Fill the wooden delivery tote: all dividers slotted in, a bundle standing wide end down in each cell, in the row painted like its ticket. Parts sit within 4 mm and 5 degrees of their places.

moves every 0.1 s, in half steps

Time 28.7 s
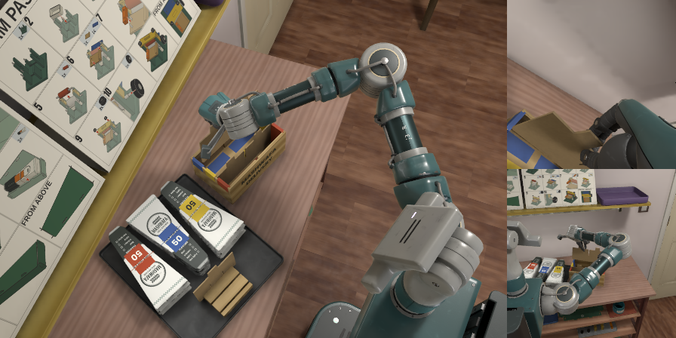C563 R466770422513596524426493567000t515539624i523552626m506553625r490543556l478541551e558711415

hold
R500500498
R502512500502502500500
R504522502502504500500
R504524500
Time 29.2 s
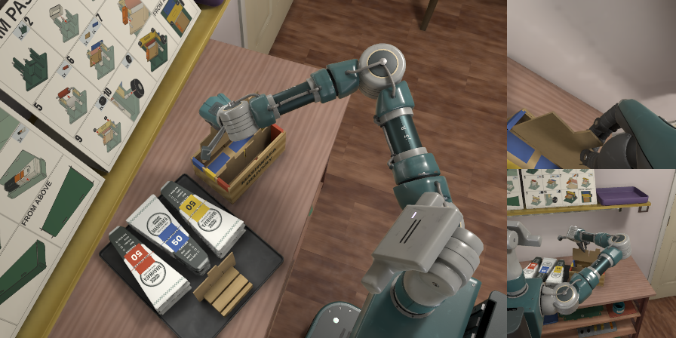C563 R466771422513596524426493567000t515539624i523552626m506553625r490543556l478541551e558712415

R504520498
R502516496
R502516498
R502516498
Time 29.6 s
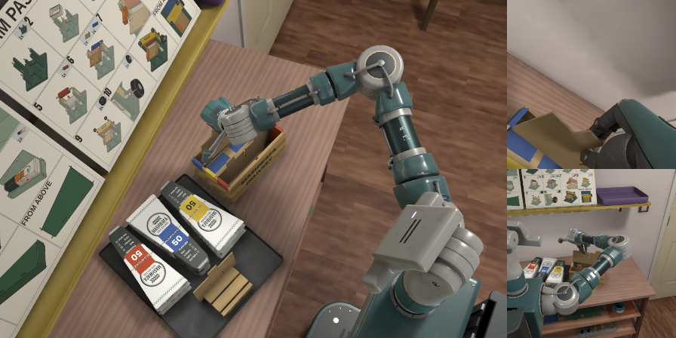C563 R466776423513596524427493568000t515539624i523552626m506553625r490543556l478541551e557714415

R502516498502500498500
R500516496t503512496i498492496m500496498
R498514496502500498500
R498514494502500498500
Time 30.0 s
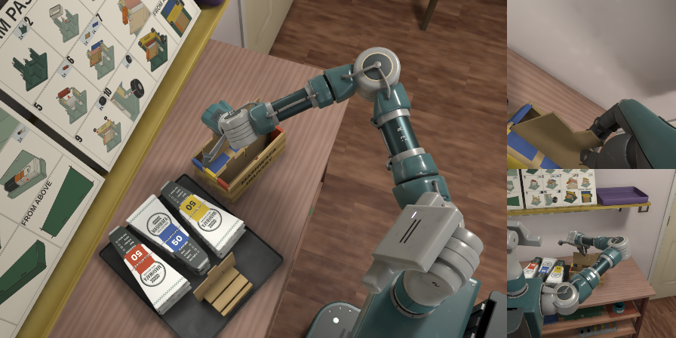C563 R466780423514596525427493568000t515539624i523552625m506553625r490543556l478541551e556715415

R498514494502500498500
R498510494
hold
hold
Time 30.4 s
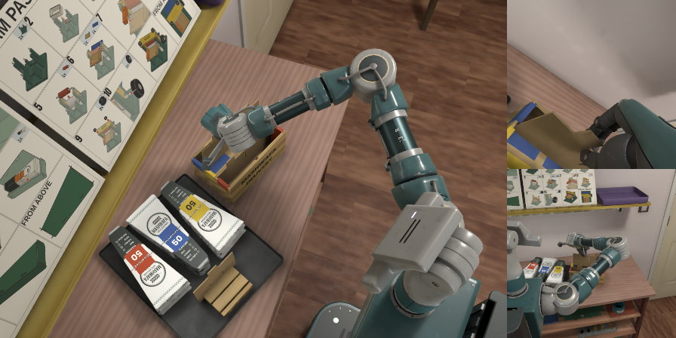C563 R466782422515595526427493568000t515539624i523552625m506553625r490543556l478541551e555716415

hold
R500508496504500498500
R500522494506500496500e486504497
R499532492506500496500e478506494
R497534492504502496500
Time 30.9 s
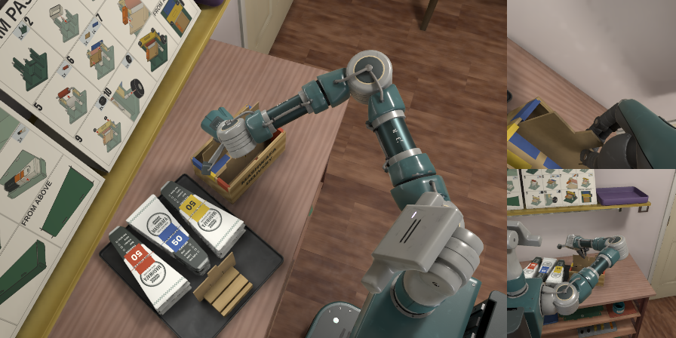C563 R466786422516594529427492568000t515539624i523552625m506553625r490543556l478541551e552717414

R498544494
R500554496502500498500
R502556498
R502550498
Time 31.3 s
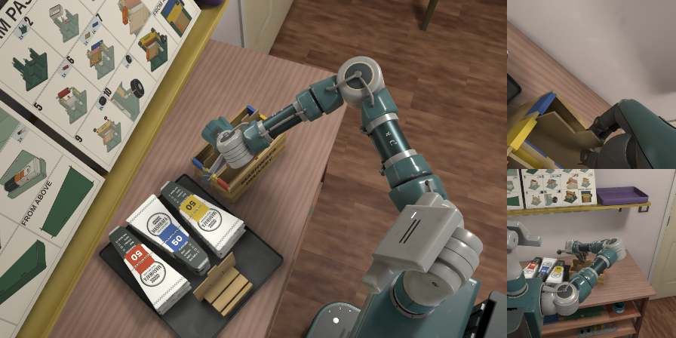C563 R465796422518594530427492568000t515539624i523552625m506553625r490543556l478541551e549721414

R502538498e492518499
R502526496e490508497
R500510496
hold
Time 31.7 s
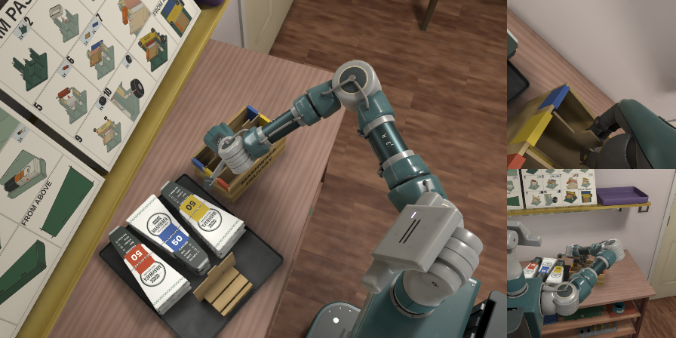C563 R465802422518594530427492568000t515539624i523552625m506553625r490543556l478541551e547723414

hold
R500500498t502509497i499494498m500497498
Rt501503499i500498499m500499499
Rt500499500i500501500m500501500
R502502496t500499500m500501500
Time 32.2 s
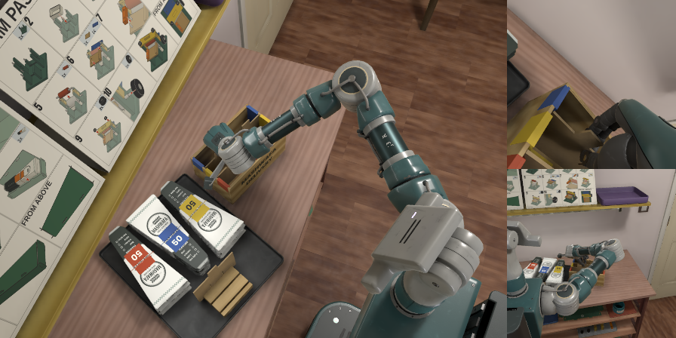C563 R465802422518594530427492568001t515538624i524553625m506554625r490543556l478541551e547724414

Rt500498500i499502500m500502500
Rt500498500i500502500m500503500
R500498498t500494500i500507500m500506500r500499501l500499501
R500494498t500490500i500512500m500511500r500499502l500499504
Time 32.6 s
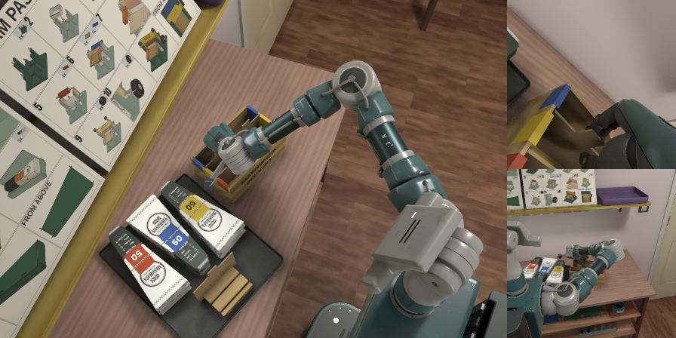C563 R465803422518594530427492568010t515534624i523558625m506559625r490543556l478541552e547724414

R500474498t500492500r500498506l500499503
R500450496i500507500r500499504l501499506
R501422488500500502500r500498506
R500410474498500502500r500499505l501499504e514460499
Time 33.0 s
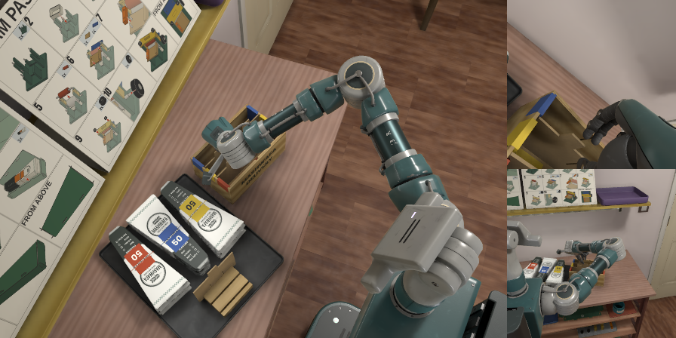C563 R465791420517594530427492568024t515527624i523567625m506567625r490540563l479539558e549720414

R498426440494500504500r500499503e500464494
R497458404490500505500r500500502e487478491
R496486383487500507500e473492488
R494494381487500507500e465496485
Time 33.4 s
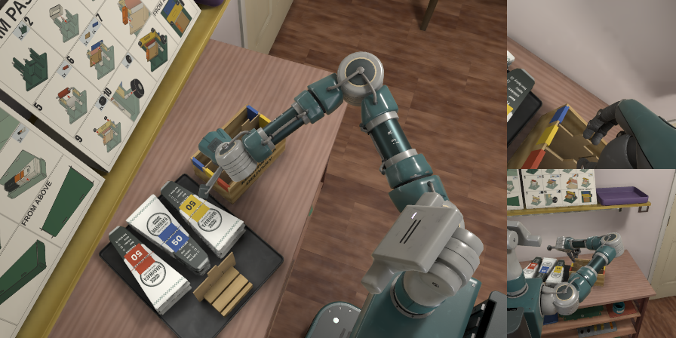C563 R464784402513596523427493568025t515527624i523567625m506567625r490540566l479539559e547715412

R496498381487500507500e457498481
R497500379488500505500e453500479
R497498379488498505500e452500476
R497498379487498507500e448502472
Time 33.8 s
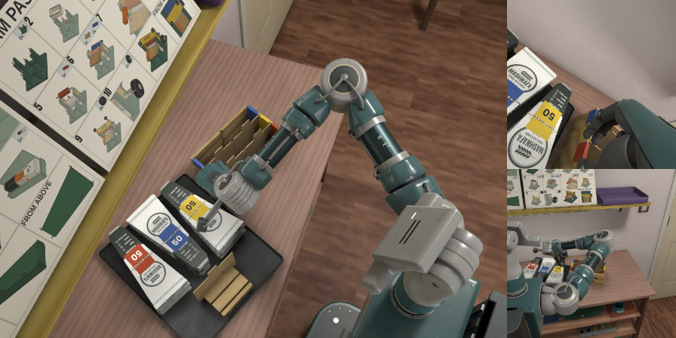C563 R463783377508599515427496568025t515527624i523567625m506567625r490540566l479539559e538714408

R496498381487500507500e446500468
R497500379485500507500e442506464
R497500379485500507500e441510460
R496500381487500507500e439508454
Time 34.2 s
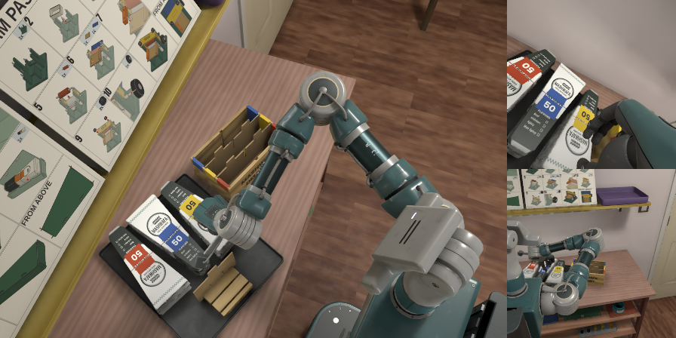C563 R462784353503600505427498569025t515527624i523567625m506567625r490540566l479539559e526715400

R496506387487498507500e441512450
R497514396490498505500e445518452
R498524422e455520459
R497528452
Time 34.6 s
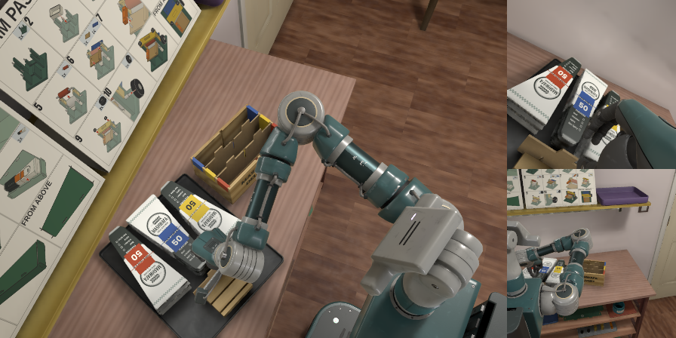C563 R461787334500600500427500568025t515527624i523567625m506567625r490540566l479539559e515718390

R500520478
hold
R502500498
hold
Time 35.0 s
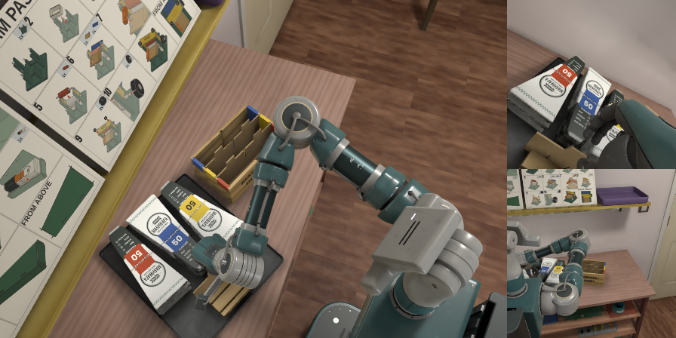C563 R461789333500600500427500568025t515527624i523567625m506567625r490540566l479539559e513719388

hold
hold
R500512500496500500500t500505500i500496500m500495500
R498526502494502498500
R500536502t500505500i500495500m500495500
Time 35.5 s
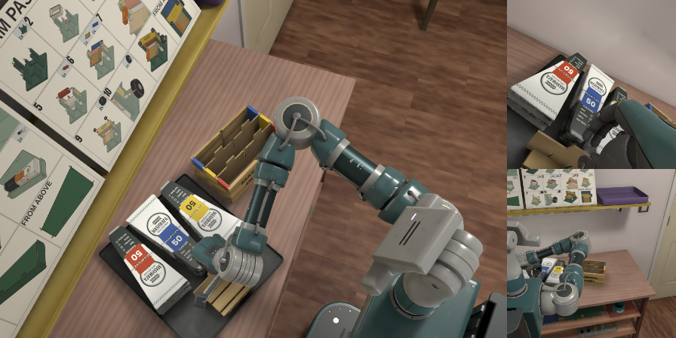C563 R460792333501600497427503569017t515531624i523564625m506562625r490540566l479539559e513721389

R500536500498500498500t500504500i500495500m500495500
R500530498t500504500i500495500m500495500
R500520498t500504500i500495500m500495500
R500510496t500504500i500495500m500495500
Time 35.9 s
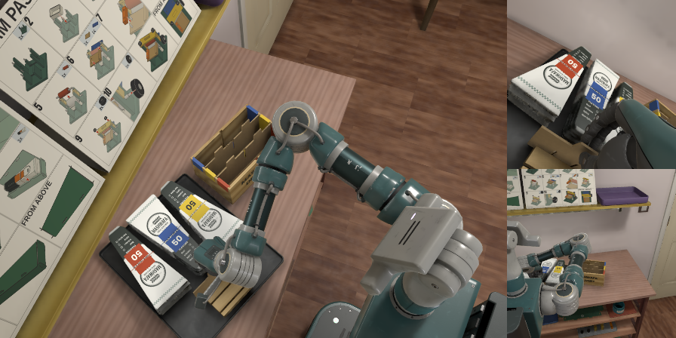C563 R460798334502600497427503568007t515536624i523558625m506557625r490540566l479539559e513725390

Rt500504500i500495500m500495500
Rt500504500i500495500m500495500
Rt500505500i500495500m500496500
Rt500504499i500499499m500499499
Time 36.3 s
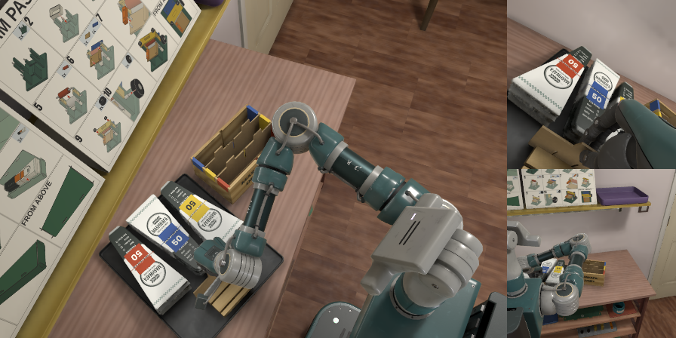C563 R460798333501600497427503568000t515538625i524553626m506553626r490540566l479539559e512726389

Rt501509496i499497498m500497497r500500498l500500498
Rt502513494i499496497m500495496r500500497
Ri499495498l501500497
R502496498t501511496i499494498m499494497r500500497
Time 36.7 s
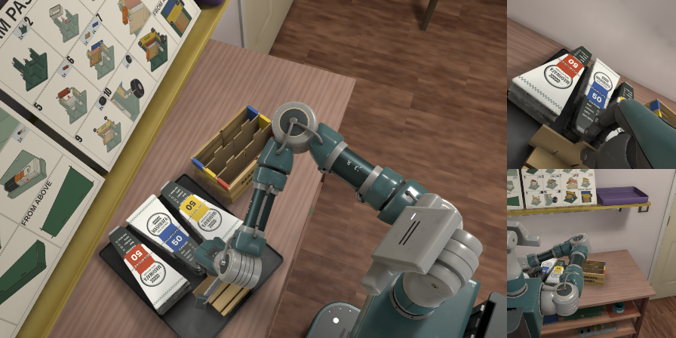C563 R460798333502600497427503568000t515540623i524553625m507553625r490540563l479539557e512726389

R502480498r500500497l501501497
R500460498e504474500
R500434498r500500497l500500498e508456501
R500412498l500500498
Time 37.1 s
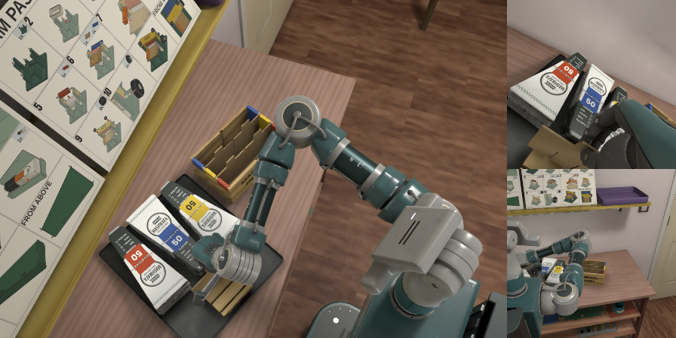C563 R460788333501600497427503568000t515539624i524553625m506553625r490540559l479540554e513721390

R502398504502494500500r500501497l500500498
R503398516502486500500
R506418534502474500500
R508442553502466500500r499501499l500501499e572476557
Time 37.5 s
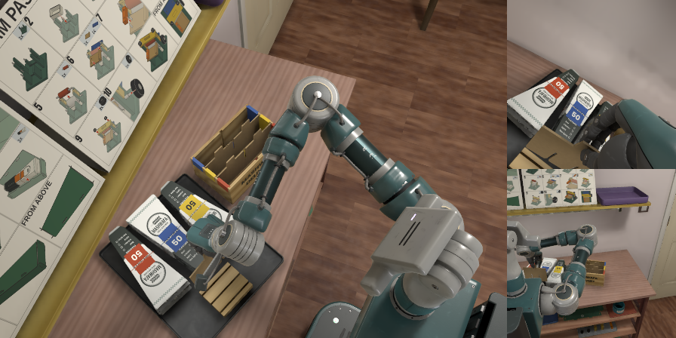C563 R461770339502600498419502559000t515539624i524553625m506553625r490541557l479540552e521711395

R511464565502460500500e584492564
R511476571504460502500e590504565
R513484573504460502500r500502499l500501499e592514561
R513486573504460502500e592516553
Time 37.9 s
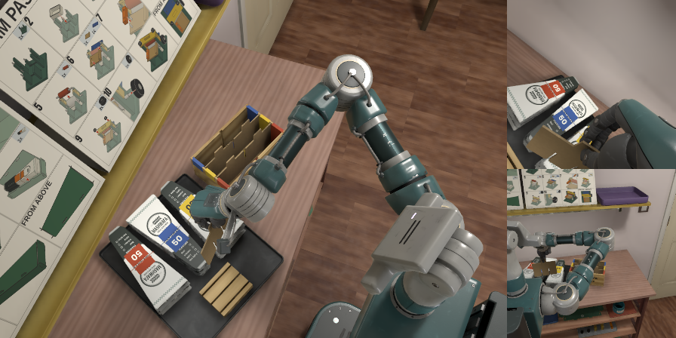C563 R464765354501600501406501534000t515539624i524553625m506553625r490542556l478541551e538711407

R513486573502460502500
R513486573502460502500
R515486573502460502500
R515486573504460502500
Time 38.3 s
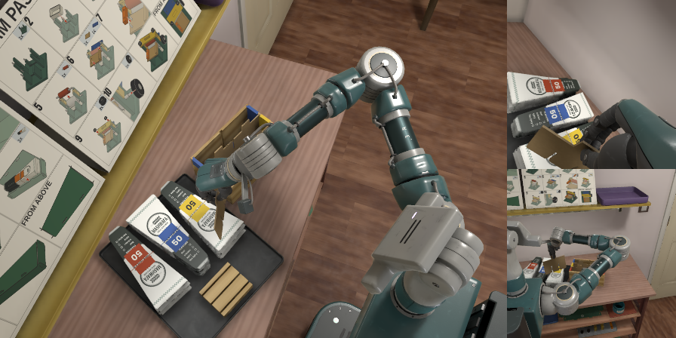C563 R466763369499600502400499506000t515539624i524553625m506553625r490543556l478542551e556715415

R515486575504460504500
R515486575502460504500
R515490575502460504500
R515492575502460502500e548518507
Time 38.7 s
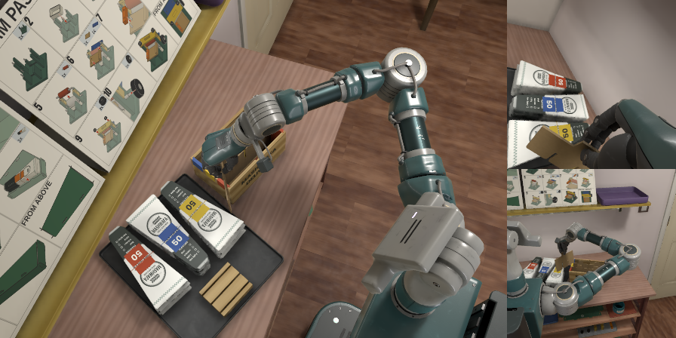C563 R469761385496600502402497478000t515539624i524553625m506553625r490543556l478542551e570720418

R517498577502460502500e538518505
R517500577502460502500e528520504
R517500577504460504500e514522503
R517500577502458504500e504518502
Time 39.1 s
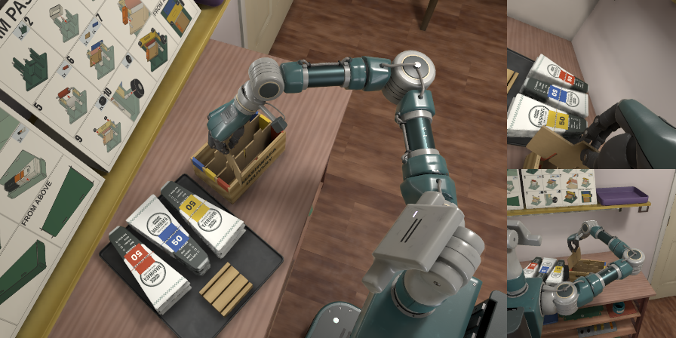C563 R473760402494600502412495452000t515539624i524553625m506553625r490543556l478542551e576724419

R519502578502458502500e498512500
R517502577502460502500
R515508575502462504500
R515518569502466504500
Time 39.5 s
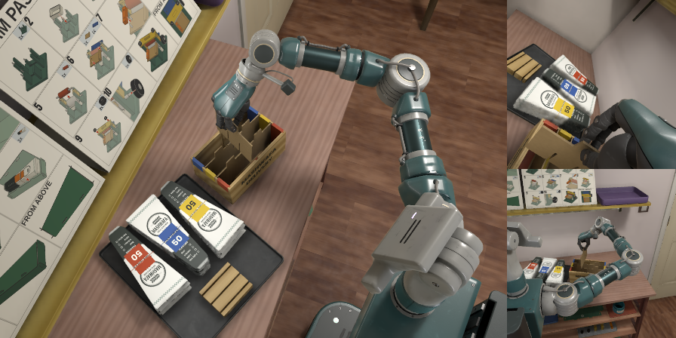C563 R476762418491600499429493430000t515539624i524553625m506553625r490543556l478542551e573726419

R513530549502478502500
R506534523
R502524504
hold
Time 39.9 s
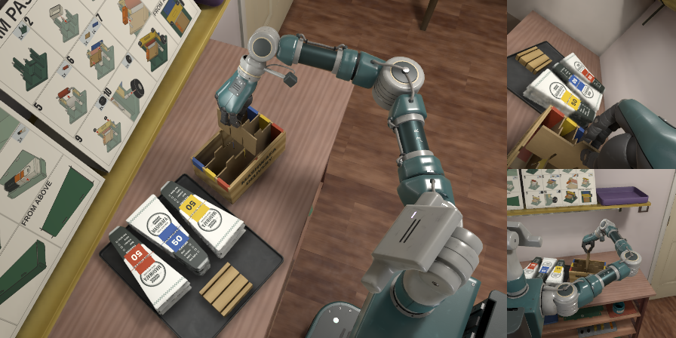C563 R477768423490600499434493425000t515539624i524553625m506553625r490543556l478542551e571729419

R502500498
hold
hold
hold
